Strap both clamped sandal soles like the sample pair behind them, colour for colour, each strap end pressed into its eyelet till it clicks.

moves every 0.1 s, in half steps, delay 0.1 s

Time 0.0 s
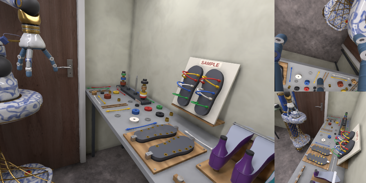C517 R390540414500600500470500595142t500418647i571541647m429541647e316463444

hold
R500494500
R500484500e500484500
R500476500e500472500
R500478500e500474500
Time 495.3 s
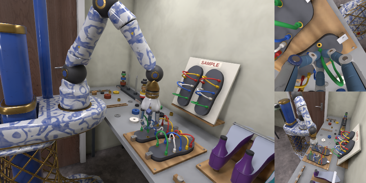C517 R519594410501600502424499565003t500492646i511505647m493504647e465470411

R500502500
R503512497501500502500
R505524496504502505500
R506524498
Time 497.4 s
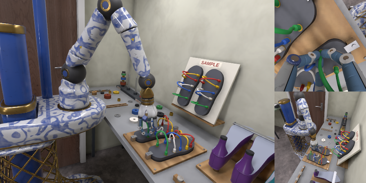C517 R520603410513599496425513565002t500491646i511504645m493502646e470472414

R500470500500504500500t500489501i506506501m491507501
R500442503501508502500t500487500i509508500m488509500
R495414509505524503500t500489500i509507500m487508500
R491404520508542506500i506504500m489506500
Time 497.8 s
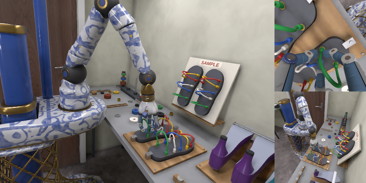C517 R520597410513599496427512567017t500482647i515508646m487508646e464469415

R484408537508552509500t500498500i502501500m496502500
R478414552508554509500m500500501
R469428569508550509500
R461442581505544509500m502499500
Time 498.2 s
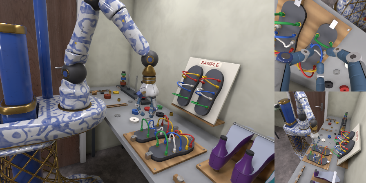C517 R517578417507600497453506588032t500477646i520512646m478513646e451462423

R457456592505536509500m501499500
R455468596504528507500
R457480589504520505500
R459488583503514503500
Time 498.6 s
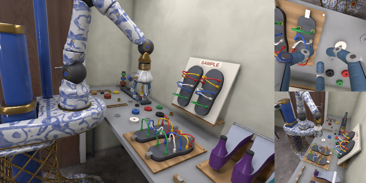C517 R508568434502600499477502597030t500477646i520512646m480512647e441459430

R466494569503508503500
R475496554
R485500533
hold
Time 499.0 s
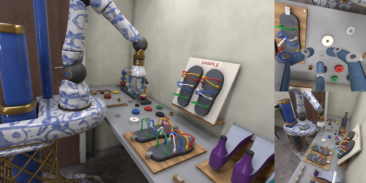C517 R501566449501600499484501599030t500477646i520512646m480512647e435458433

hold
hold
R514500473500504500500m502499500
R527500444500508500500t500507498i492495497m509495496
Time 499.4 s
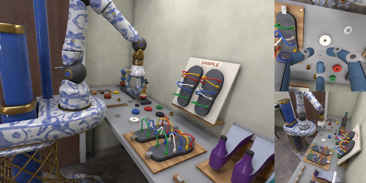C517 R501566451500600500484500599030t500477646i520512646m480512647e435458433

R539502419500510500500t500502500i499499500m502499500
R543502408500512500500t500505498i494496497m507496497
R547504402500516500500t500512495i486492492m515491492
R547504400499520498500t500501500i498499500m502499500
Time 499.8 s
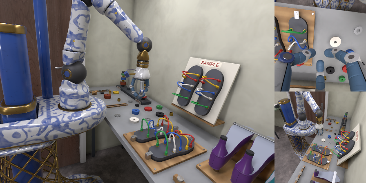C517 R508567436500600500491500600021t500480646i516509645m485509645e440459430

R547506400499524498500t500495503i506504504m493504504
R547506402500528497500
R545508409500534497500
R541508417500536497500
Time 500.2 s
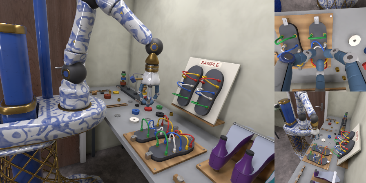C517 R517568415501600501507499600021t500480646i516509646m485509646e449461424

R534510428500538497500m499501500
R527512442502538499500
R520514455502538499500
R516514466502538499500
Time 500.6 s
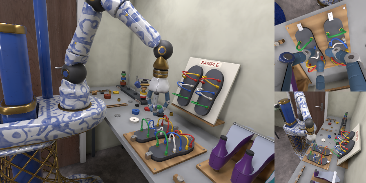C517 R525570400502600502534498594025t500479647i518510647m483510647e457465418

R513514474502538499500e516510485
R510516481502538499500e513508487
R507518486502538499500
R504522492502538499500
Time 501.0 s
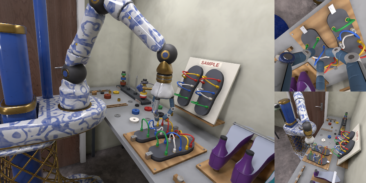C517 R527573394503600503558496581025t500479647i518510647m482510647e461467415

R502524496502536499500
R499530498502534499500
R498552501502526499500
R498572501500514500500
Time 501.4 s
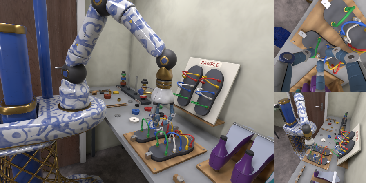C517 R528578393504600503577495563025t500479647i518510647m482510647e464468415

R500578500500506500500
R500570500
R500554500
R502540499
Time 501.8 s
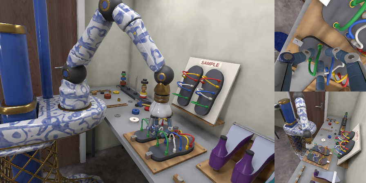C517 R528593393504600503582495557025t500479647i518510647m482510647e471473412

R502522499
hold
hold
hold
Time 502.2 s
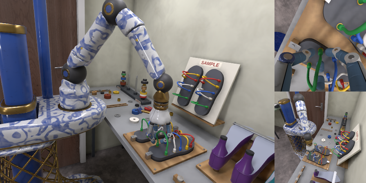C517 R528599393505600503582495558025t500479647i518510647m482510647e474476410

R504502499t500504500i497498500m503498500
R510506497t500506500i496497500m505497500
R507508496t500506500i495497500
R503506500t500506500i495497500m505497500
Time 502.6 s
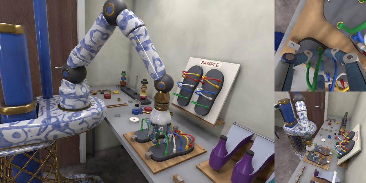C517 R529600393504600503581495558018t500484647i515509647m485509647e475477410

R498504501t500506500i495497500m505497500
R498504501i495497500m505497500
R501506502t500507496i491495495m509495495
R501508504t500501500i498499500m502499500
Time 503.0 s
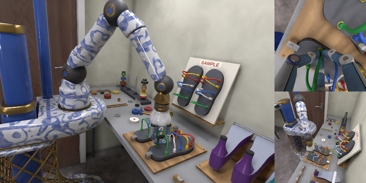C517 R529601393505600503581495558005t500490647i510505647m491506647e476477410

R500512503m501499500
R500516503t500501500i499500500m501499500
R498528501t500506497i493496496m508495496
R498534501i492495496
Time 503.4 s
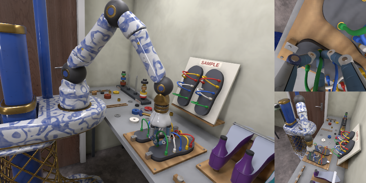C517 R529602393505600503581494558004t500490646i509505646m491506647e477478410

R501532502
R501530502
R501530502
hold
R501528502i493496497
R500514500t500501499i497498498m503497498
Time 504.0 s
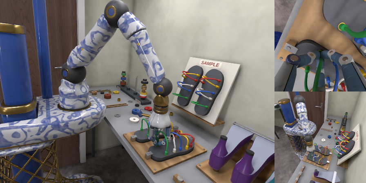C517 R529603393505600503581494558004t500491646i509505646m491506646e477478410

R500498500500500500500t500494501i504502500m496502500
R498490501t500489501i508505501m492504501
R497482500500500500500t500489501i509505501m491505501
R494474499t500494501
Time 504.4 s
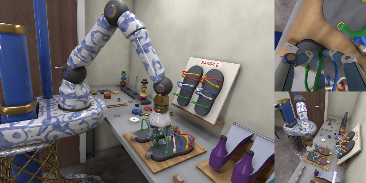C517 R529602393505600503581494558016t500483646i513508646m487508646e476478410

R493470501t500498500i503502500
R493472501
R494478499
R499486498
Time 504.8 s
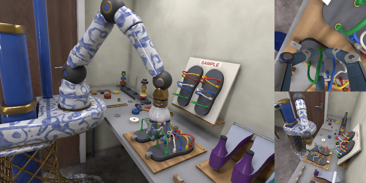C517 R528596393505600503581494558025t500479647i518510646m482511647e473475411

R500494500
hold
hold
R500476500t500494500i505503500m495503500
R501448502t500488500i510506500m490505500
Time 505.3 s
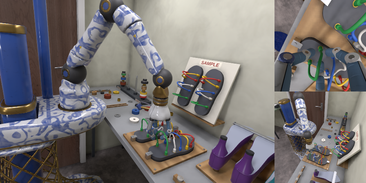C517 R528595393505600503581494558025t500479646i518511646m482511647e472474412

R500424503t500489500i510506500m490505500
R498414504i507504500
R494410508m497502500
R488410517
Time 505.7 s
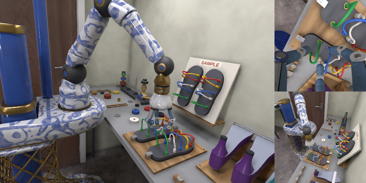C517 R528581394505600503581494558048t500468647i527516646m472516647e464469415

R474428537
R459450557
R454470564
R457482558
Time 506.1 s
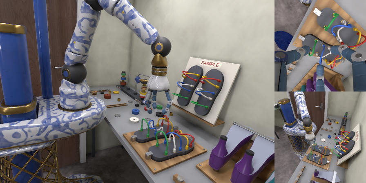C517 R522566401506600502581494558050t500467646i529517646m471516647e452462422

R462490549
R469492541
R483496524
R495500509
